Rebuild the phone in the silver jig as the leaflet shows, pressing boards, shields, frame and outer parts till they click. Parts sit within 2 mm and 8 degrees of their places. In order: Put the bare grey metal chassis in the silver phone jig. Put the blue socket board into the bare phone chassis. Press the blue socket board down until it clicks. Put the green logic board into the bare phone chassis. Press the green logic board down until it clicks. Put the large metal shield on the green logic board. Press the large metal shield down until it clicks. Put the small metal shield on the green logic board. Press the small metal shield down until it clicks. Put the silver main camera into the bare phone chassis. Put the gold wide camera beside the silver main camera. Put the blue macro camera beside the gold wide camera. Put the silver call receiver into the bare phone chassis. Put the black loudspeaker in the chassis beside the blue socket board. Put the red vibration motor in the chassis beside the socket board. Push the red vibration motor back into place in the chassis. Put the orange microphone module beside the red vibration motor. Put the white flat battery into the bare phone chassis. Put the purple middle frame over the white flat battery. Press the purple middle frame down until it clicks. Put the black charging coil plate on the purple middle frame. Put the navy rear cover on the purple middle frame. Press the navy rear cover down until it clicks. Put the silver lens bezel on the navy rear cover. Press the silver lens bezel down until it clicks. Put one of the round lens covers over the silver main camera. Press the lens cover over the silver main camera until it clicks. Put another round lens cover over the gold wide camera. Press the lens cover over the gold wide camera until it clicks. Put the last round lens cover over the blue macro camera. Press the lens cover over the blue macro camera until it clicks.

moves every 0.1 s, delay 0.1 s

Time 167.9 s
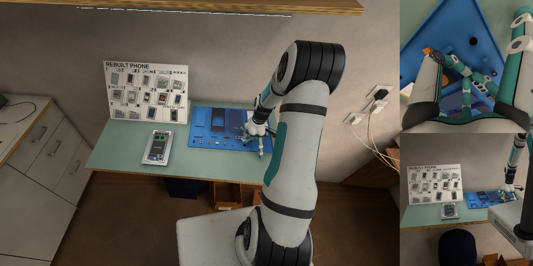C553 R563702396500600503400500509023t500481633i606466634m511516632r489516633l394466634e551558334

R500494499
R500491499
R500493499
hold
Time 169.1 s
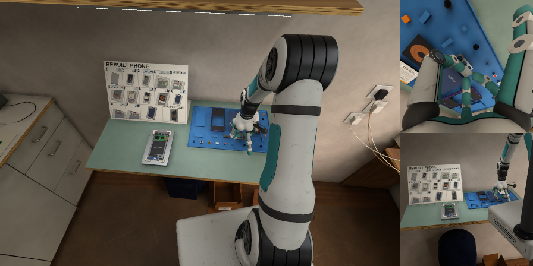C553 R542693396501600503400500509022t500481633i606465635m511516632r488516633l394466635e539552329

R448496499499500501500
R448496499
R448497499
R449497500m501499500
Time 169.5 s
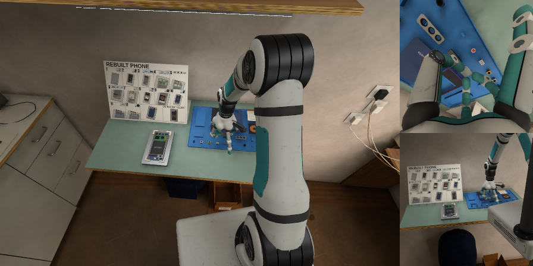C553 R520692396500600502400500509022t500481633i606465635m511516632r488516633l394466635e528552328

R449498500
R448498500
R448500499m499499499
R449500499499500501500
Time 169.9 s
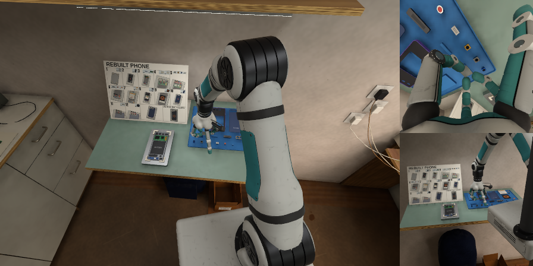C553 R497691396500600502400500509023t500481633i606465635m512515632r488516633l394466635e518555328

R449501499
R449502500
R449502500
R449501499
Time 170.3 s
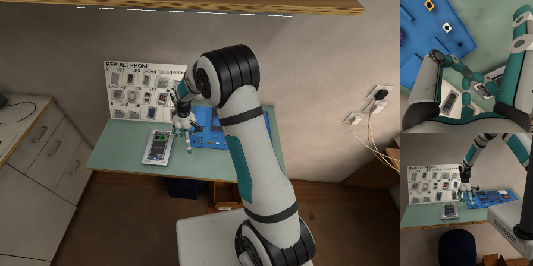C553 R475692396500600501400500509022t500481633i606465635m512515632r488515633l394466635e507561329

R450502499
R451504499
R455506500
R467508499
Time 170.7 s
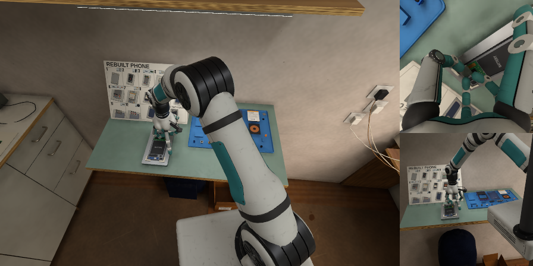C553 R453694396500600501400500509022t500481633i606465635m512515632r488515633l394466635e497569330

R481508499499500501500
R492505499
R497502500
hold
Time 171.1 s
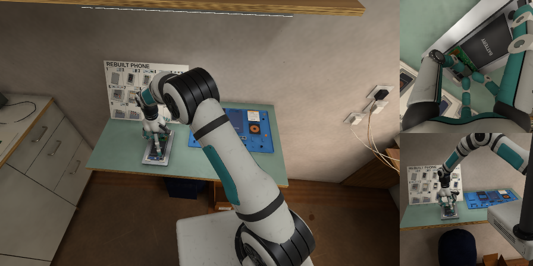C553 R445697396500600499400500509022t500481633i606465635m512515632r488515633l394466635e494573331

R500499499
hold
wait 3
R502499499
R503499499
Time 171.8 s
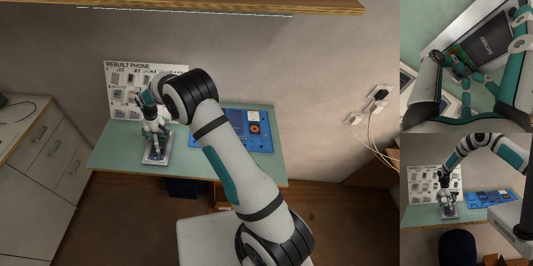C553 R445697396500600500400500509022t500481633i606465635m512515632r488515633l394466635e494573331

hold
Rm500499500r502499499
hold
hold
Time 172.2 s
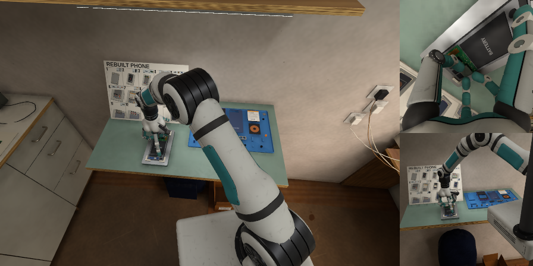C553 R445697396500600500400500509022t500481633i606465635m512515632r489516633l394466635e494573331

hold
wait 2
R500499499501499500500
R500500500501498500500
R500501500
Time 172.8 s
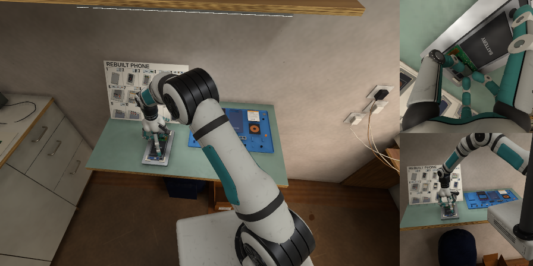C553 R445697396500600500400500508022t500481633i606465635m512515633r489516633l394466635e494573331

R501502499
R501502499
R501502499
R501501499
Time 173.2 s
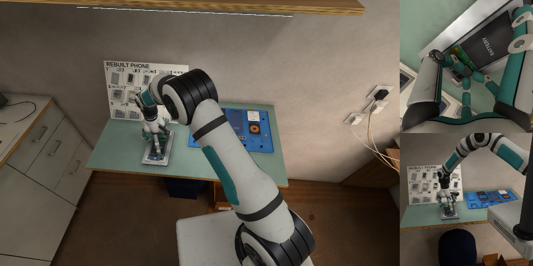C553 R444699397500600500400500507022t500481633i606465635m512515633r489516633l394466635e493574331

hold
R501499499500500500500
hold
Ri499500501
Rt500501500i500500501r500499500
Rt500499500i500501500m500501500r500501500
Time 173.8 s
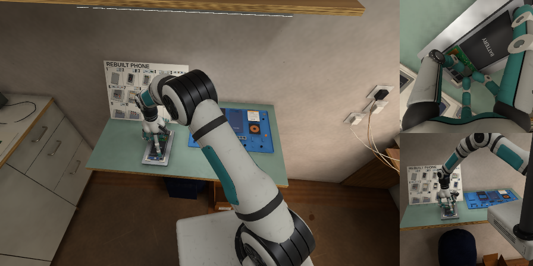C553 R444699396500600500400500507022t500481633i606465635m512515633r489515633l394466635e493574331

Ri501500499m501501500r499501500
Rt500498500i499500501
Rt500498500i500500499m501502500r499502500
Rt500497500m502503500r498503500
Rt500494500i502499498m504506500r496506500l498499498
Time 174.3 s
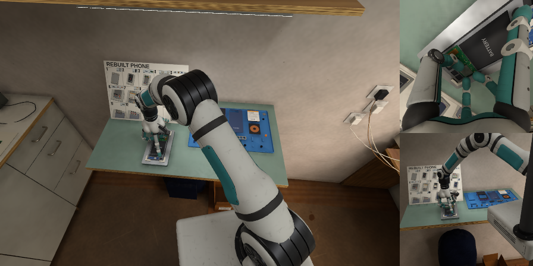C553 R444699396500600500400500507026t500479633i606465636m513516633r488517633l394466635e493574332

Rt500494500i504499496m503505500r496505500l495498496
Ri506498495l495498496
Ri507498494l496499497
Ri507498493m500501500l497499498
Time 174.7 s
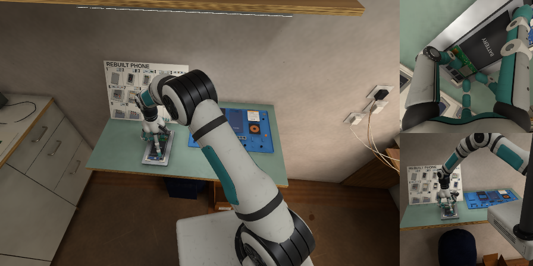C553 R444699397500600500400500507038t500473633i607465634m516521633r484522632l390464631e493574331

hold
hold
Ri502499498
Ri502499498r499501501
hold
Ri504499496
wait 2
R502496499
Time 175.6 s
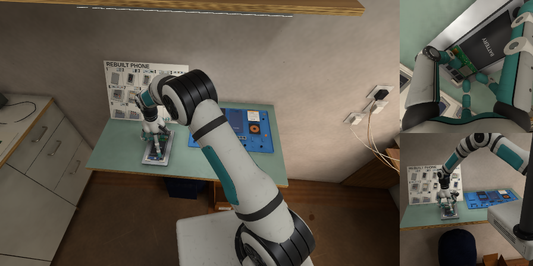C553 R444699396500600500400500507039t500472633i610464631m516522633r484522633l388463630e493574331

R501493499
R494494500500500501500
R488498500500500502500
R486501500500500503500
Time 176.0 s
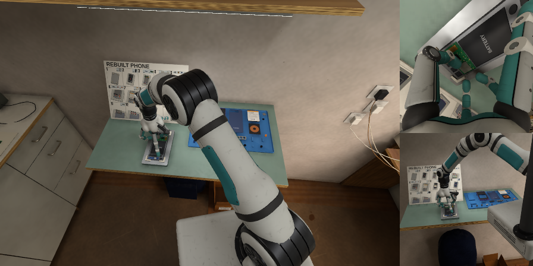C553 R442698397499600500400499507040t500472633i611464631m516522633r484523633l388463630e493574331

R489502500500500503500
R495502499
R500502499
R501503499
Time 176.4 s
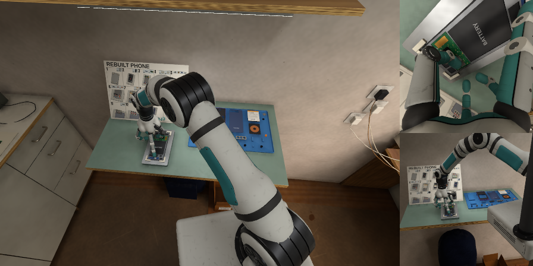C553 R438699397496600500400496507040t500472632i611464631m516522633r484523633l388463630e492576331

R501505499r500500499
R501506499
R501507499
R501507499
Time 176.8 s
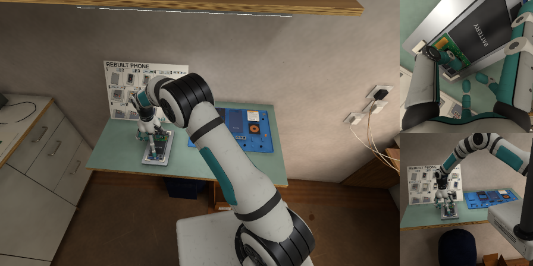C553 R438700397497600500400497507039t500473630i611464631m516522633r484523632l388463630e491577332

Rt500499503i502499498
Rt500499504
Rt500498505i503499497
hold
Rt500498506
R500505499t500497506
R500500499t500497506
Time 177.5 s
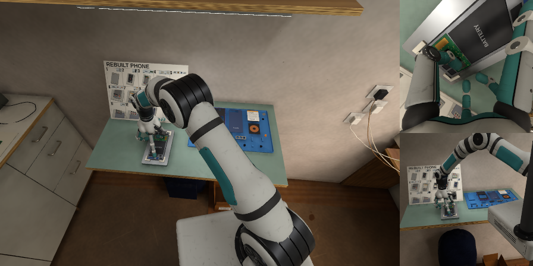C553 R438700397497600500400497507039t500473631i612464630m516522633r484523632l388463630e491577332

R500495499t500497506
R501486499
R502478499
R502476499t500501498l500500499
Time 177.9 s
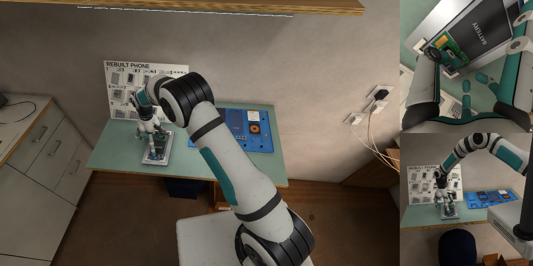C553 R439696397497600500400497507041t500471637i612464630m516522633r484523632l388463630e493573330

R502480499t500502496
R501489499l499500499
hold
R501499499t500500499
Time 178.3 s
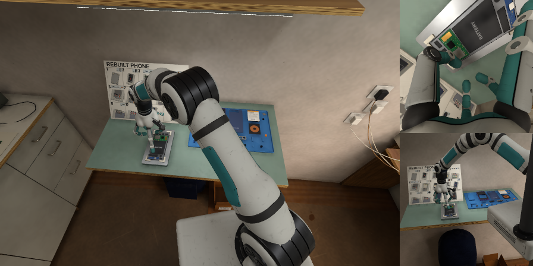C553 R438689397496600500400496507039t500472633i612464630m516522633r484523632l387463629e493571329

hold
Rr500500501
Rt500493506m504506506r496506507
Rt500474515m515522515r485521515
Rt500456515m526536515r474536515
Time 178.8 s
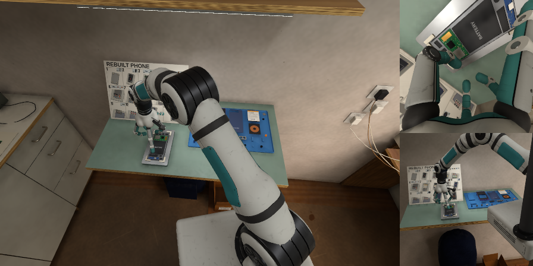C553 R438689397496600500400496507047t500468636i612464630m518525636r481526637l387463629e494570329

Rt500452508m531542507r469542507
Rt500463500m521529501r479529501
Rt500479497m513517497r488517497
Rm505507498
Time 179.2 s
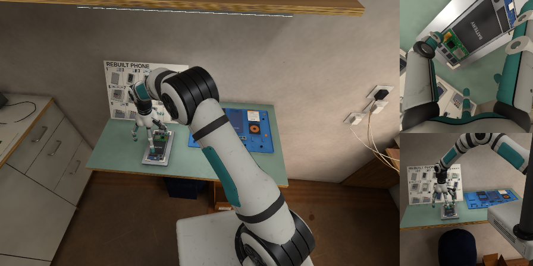C553 R439689397496600500400496507153t500415648i612464630m550568648r450569648l387463629e494570329

hold
R502499499t500505500i501500499m500500499r500500499
R505498500500503500500t500511500m497496500r502496500
R508497502500508500500t500513500m495493500r504493500
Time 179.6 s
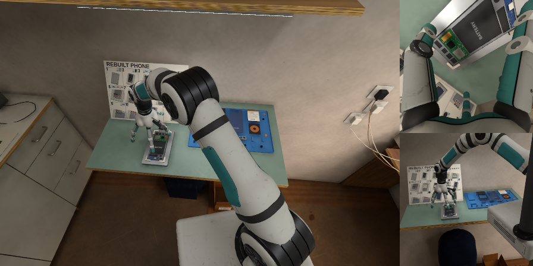C553 R439689397496600500400496508158t500413647i612464630m552572647r448572647l387463629e494570329

R513496503500513500500t500510500m494492500r506492500
R517495504500516500500t500507500m494492500r506492500
R518495504500518499500m494492500r506492500
R519497504500519499500t500504500m494491500r506492500
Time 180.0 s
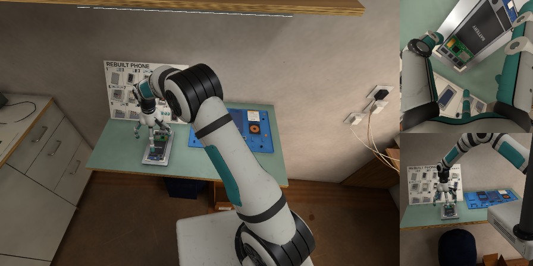C553 R444688398496600501404496527135t500426647i611464631m545562647r455562647l387463629e497568329

R519498504500520499500t500504500m493491500r506491500
R519498505500519500500t500506500m493491500r506491500
R519498505500519500500t500507500m493491500r506491500
R520498505500519499500t500507500m494491500r506491500
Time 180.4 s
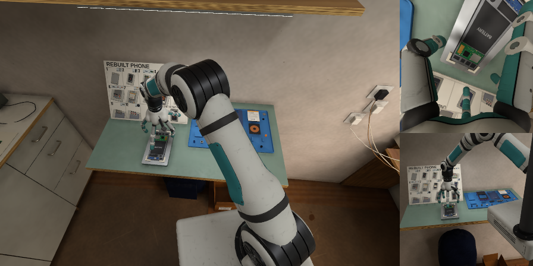C553 R452688401497600501416497554114t500432647i611464631m537551647r462552647l387463629e500566330

R519498504499519499500t500507500m494491500r507491500
R519498504499519499500t500507500m493491500r507491500
R520498504500519499500t500508500m493490500r507491500
R521498505500519500500t500508500m493490500r507491500
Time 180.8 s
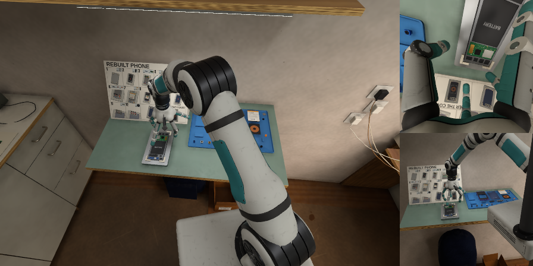C553 R460687403499600501434499576091t500441647i611464631m529541647r470541647l387463629e503565331

R528498507500519500500t500509500m493490500r507490500
R536498509499517499500t500510499m493490499r507490499
R545499512499513499500t500511499m493490499r507490499
R551499514500508500500t500511500m493490500r507490500
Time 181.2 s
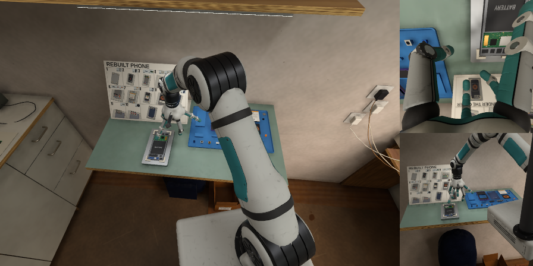C553 R472687407500600500456500590064t500453647i611464631m521529647r478530647l387463629e510563333

R553499514t500511500m493491500r507490500
R553499514500501500500t500511500m493491500r507491500
R553500514t500511500r507491500
R554500514t500511500r504495500
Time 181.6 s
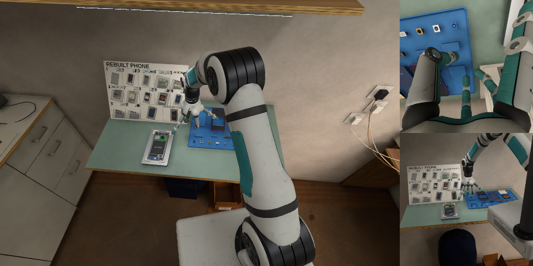C553 R495687413500600500461500592037t500467647i611464631m513518647r486519647l387463629e520562336

R554500514t500511500m497496500r503496500
R553499514t500511500
R553499514t500503498m497496498r503495498l501500501
R553499514t500511494i499500501m493490494r507490494l505501504
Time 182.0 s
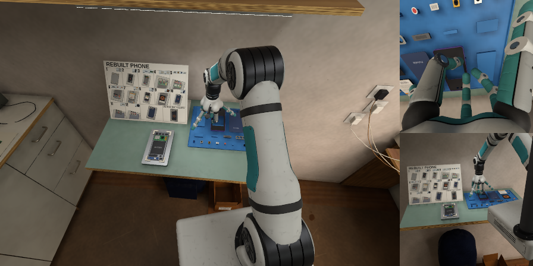C553 R517687420500600500461500592020t500480647i611464631m510514647r490514647l387463629e530564339

R553500514t500502500i502499498m500501500r500500499l501500500
R553500514t500504499i501499499m499498499r502498499l501500501
R553500514t500507496i499500501m496495496r504495496l503501503
R553500514t500513492i494502505m493490493r507490493l505502504
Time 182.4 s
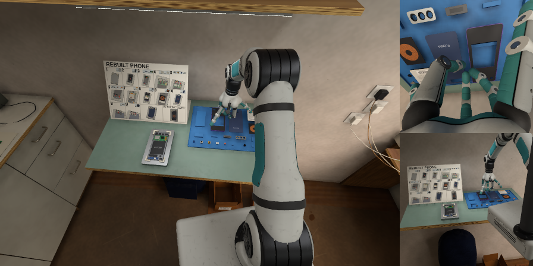C553 R539688426500600500461500592011t500485644i612464630m508510645r492510645l389464630e541568342

R553500514t500508495i492503506m494493495r505494495l506502505
R553500514t500502500i493502505m496498498r504498498l506502505
R552500514t500489507i507498494m504509505r496509505l493498495
R552500513i509497493m503508504r497508504l493498494
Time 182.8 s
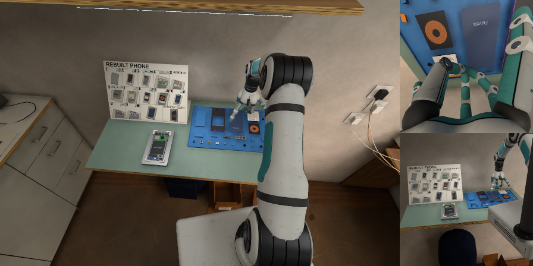C553 R562688433500600500461500592000t500492640i604466637m506505642r494505642l395466636e551575346

R550501513t500492505m503507504r497508504l493498494
R547501512l497499497
R535503509
R523504506
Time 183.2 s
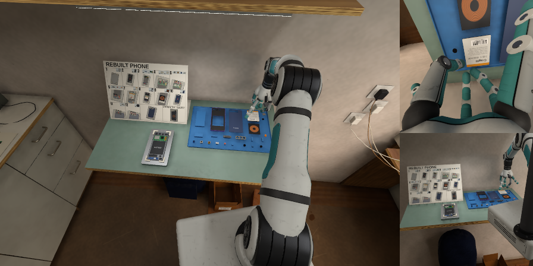C553 R583689438500600499461500592017t500483647i612463630m510513646r490513646l389464631e560585349

R512502503
R505500500
hold
R500499499
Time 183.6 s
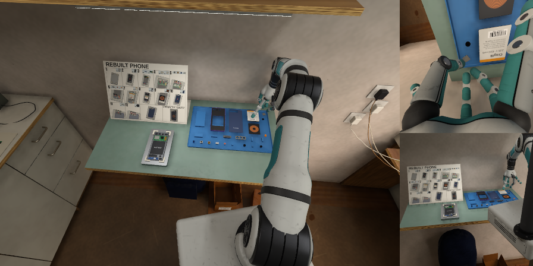C553 R587690440500600500461500592018t500483647i612463630m510513646r490514647l389464631e561587349

hold
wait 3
R499499499
R498499499
hold
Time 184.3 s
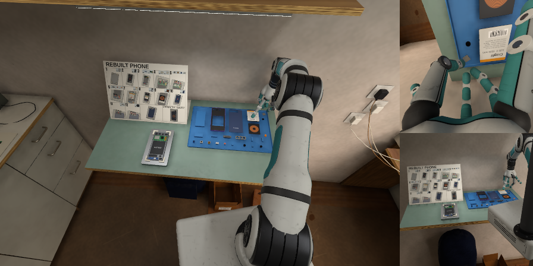C553 R587690440500600500461500592018t500483647i612463630m510513646r490514647l389464631e561587349

hold
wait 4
R500503498t500503500m499498500r501498500
R500508498t500505498m497497498r502496498l499500499
R499511498500499500500t500501500m499499500r501499500
